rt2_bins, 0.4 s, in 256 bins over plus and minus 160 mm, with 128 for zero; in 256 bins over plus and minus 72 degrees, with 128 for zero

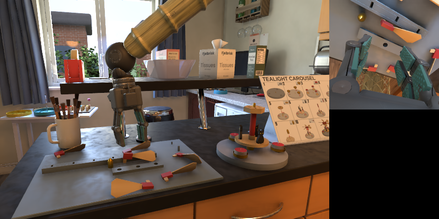R 780 -128 104, -16 -1 -99, -26 -96 5, 56. Base. Camera 293 206 311, 70 -68 -21, -69 -72 0

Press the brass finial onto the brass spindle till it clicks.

0 149 164 115 133 129 144 128 128 128 128
